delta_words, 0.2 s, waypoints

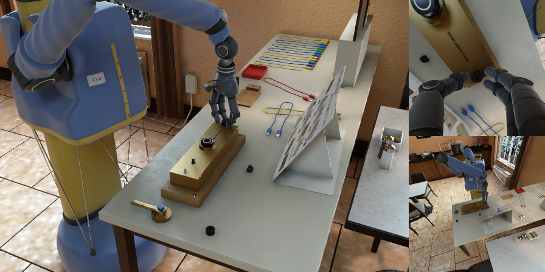R 64 708 1266, 0 100 -1, -49 0 87, 31, tips 0 -28 177, 15 26 178, -15 26 178. Base. Camera 816, -1 52 85, 100 1 0

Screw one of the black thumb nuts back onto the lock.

R right 1 ccw 25 open 1t500499500i500500500m500500500 B500500500
